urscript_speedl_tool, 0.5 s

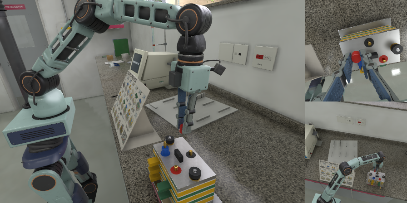R 76 273 430, -7 100 1, 36 3 -93, 20. Base. Camera 498, -3 41 91, 100 7 0

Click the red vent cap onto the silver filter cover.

speedl(in_tool([-0.080, 0.138, 0.052, -0.03, 0.10, 0.01]), a=5)
rq_move(237)
set_base([0.000, 0.000, 0.000])
